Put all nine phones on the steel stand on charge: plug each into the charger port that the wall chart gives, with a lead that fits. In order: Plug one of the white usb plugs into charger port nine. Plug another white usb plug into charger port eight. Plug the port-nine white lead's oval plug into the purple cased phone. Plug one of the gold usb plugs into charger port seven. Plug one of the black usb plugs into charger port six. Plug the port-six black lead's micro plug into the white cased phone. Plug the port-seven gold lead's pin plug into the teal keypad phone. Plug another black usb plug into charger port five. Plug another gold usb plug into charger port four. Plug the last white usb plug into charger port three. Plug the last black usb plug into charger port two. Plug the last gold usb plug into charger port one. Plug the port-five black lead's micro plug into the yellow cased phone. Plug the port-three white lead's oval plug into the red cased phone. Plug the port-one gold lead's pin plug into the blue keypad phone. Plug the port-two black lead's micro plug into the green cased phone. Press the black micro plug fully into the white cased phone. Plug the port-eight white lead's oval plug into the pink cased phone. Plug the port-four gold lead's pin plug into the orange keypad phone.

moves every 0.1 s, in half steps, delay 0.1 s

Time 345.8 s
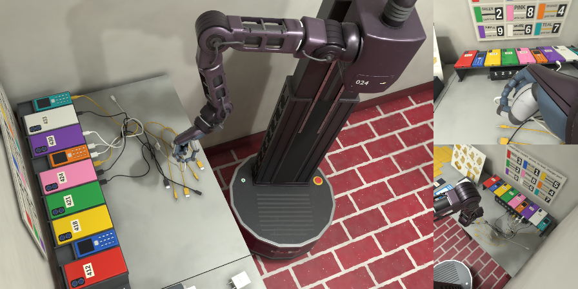C557 R514811426503574433400501497000t515531591i517543592m505537556r492535549l482534545e526717470

R499442452491490502500
R498440448491488502500
R494440447490488500500
R489442444490488500500
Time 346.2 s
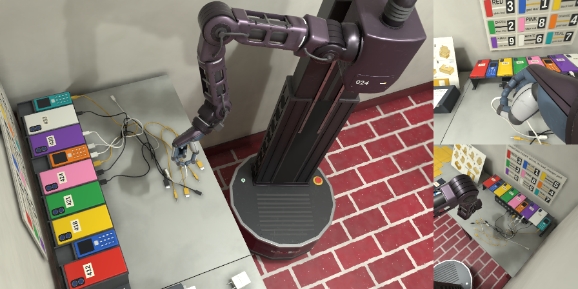C557 R513799416507570429401500490000t515531591i517543592m505537556r492535550l482534545e527709469

R485446443489488502500
R481448440489488502500e504484509
R475454439489488502500
R470462437489488502500
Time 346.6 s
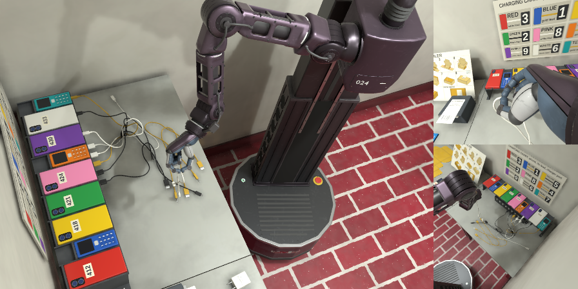C557 R509788404513564425402499482000t515531591i517543592m505537556r492535550l482534545e528702469

R465470438489488502500
R464478442491490502500t500505498i500495497r500500499
R463486446491490502500t501506497i501494496m500500499l500501499
R467494455494492501500t501507497m500500498r500500498
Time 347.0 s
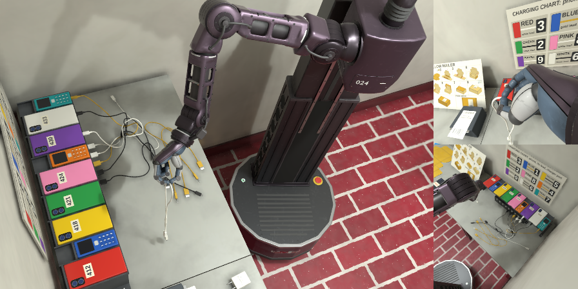C557 R502783391519559422404496474000t514531591i516543592m506537556r492535550l482534545e528705470

R471500465494494501500t501507496i501493495l500500498
R479502475496496501500t500508496m500501498r499501498l500500498
R484502482496498501500t500507496i498494496
R492500490t500504498i499496498
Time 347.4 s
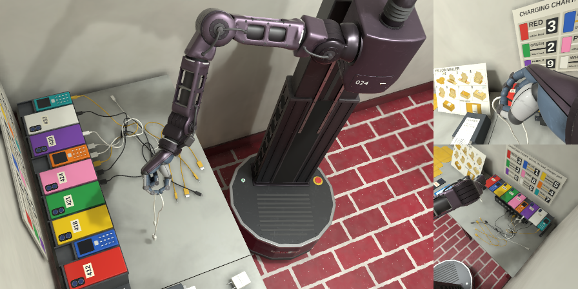C557 R496783384523557421405495469000t515532591i518542592m505538554r492536548l482534543e526713470

Rm500500501r500500501l500500501
Rm500499502
Rr500499502l500500502
hold
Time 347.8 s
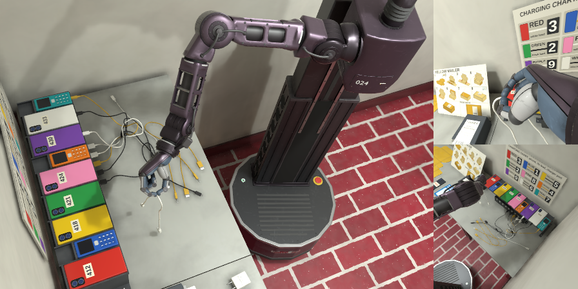C557 R495783384522556420405495470000t514532591i517543592m505537555r491536548l482535544e526715470

Rm500500501
hold
hold
hold
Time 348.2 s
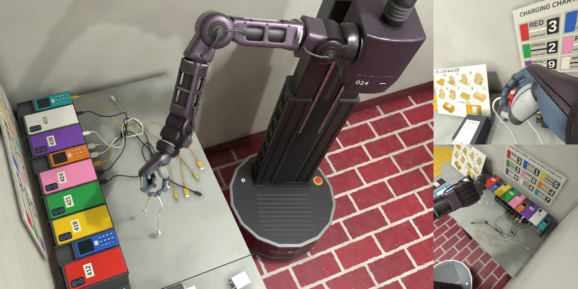C557 R495783384522556420405495470000t514532591i517543592m505537556r491535550l481535545e526715470

hold
hold
hold
hold
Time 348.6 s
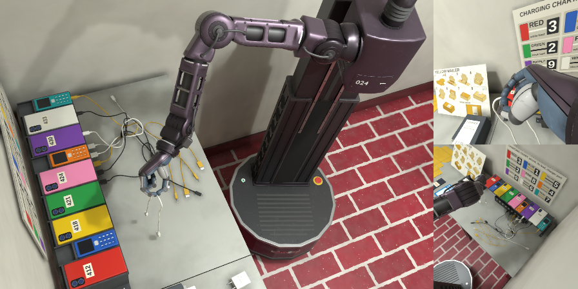C557 R495783384522556420405495470000t514532591i517543592m505537556r491535550l481535545e526715470

hold
hold
hold
hold
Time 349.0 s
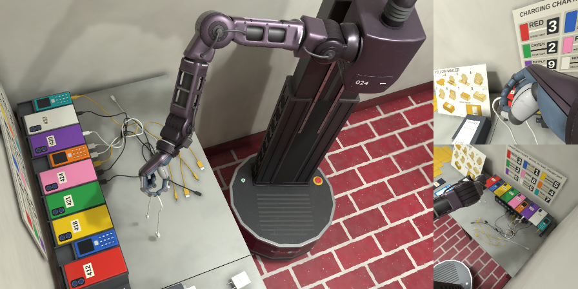C557 R495783384522556420405495470000t514532591i517543592m505537556r491535550l481535545e526715470

hold
hold
hold
hold
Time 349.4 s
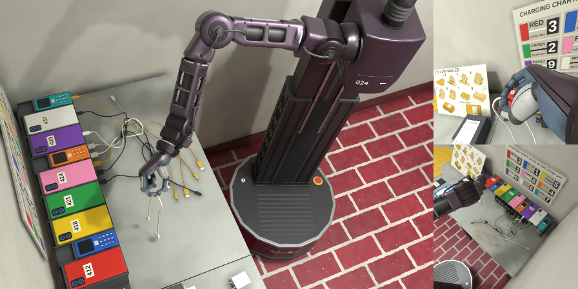C557 R495783384522556420405495470000t514532591i517543592m505537556r491535550l481535545e526715470

hold
hold
hold
hold
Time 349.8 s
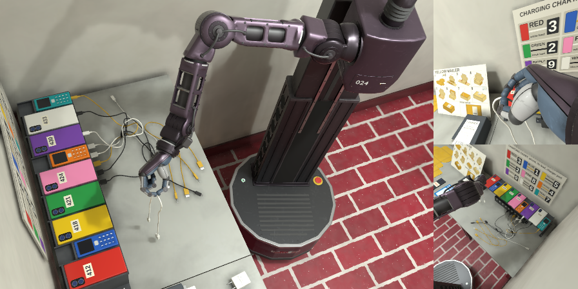C557 R495783384522556420405495470000t514532591i517543592m505537556r491535550l481535545e526715470

hold
hold
hold
hold
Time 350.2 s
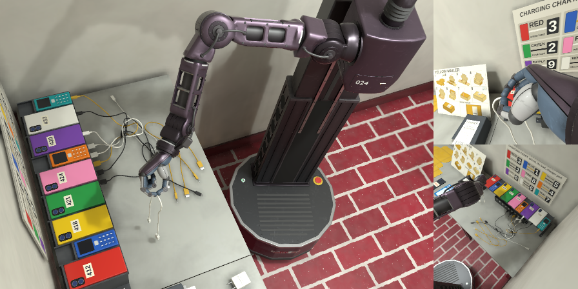C557 R495783384522556420405495470000t514532591i517543592m505537556r491535550l481535545e526715470

R504494491500498502500
R504490482498496501500
R505490470496494501500
R503490462493494503500
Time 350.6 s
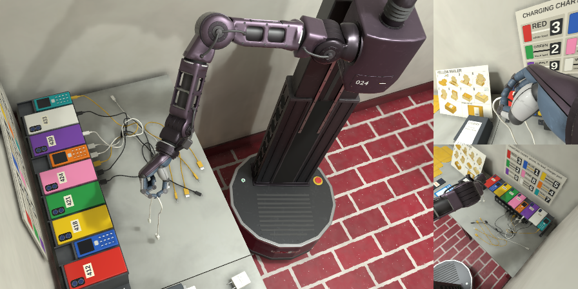C557 R495782381524555420405494468000t514532591i517543592m505537556r491535550l481535545e526715470

R502492455493492503500
R502494455493492503500
R503498460493492503500
R504500466493494503500
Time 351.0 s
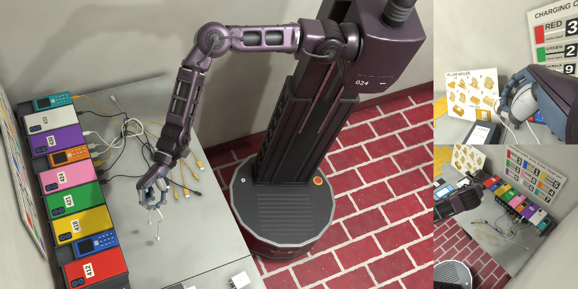C557 R495780372527552419408491463000t514532591i517543592m505537556r491535550l481535545e525723468

R506502475494496501500
R508502483496496501500
R514508495500496500500
R522514503503496497500
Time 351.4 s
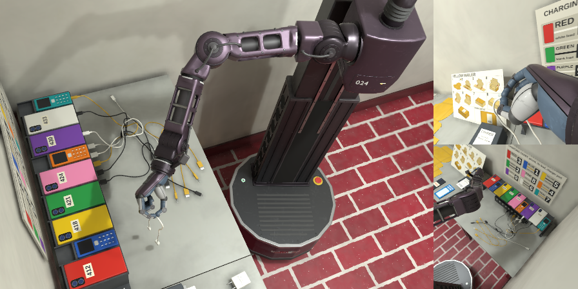C557 R496781367530549418409489460000t514532591i517543592m505537556r491535550l481535545e526730467

R532522512507494496500
R541530520510494494500
R551538526510494494500
R559542528509494496500
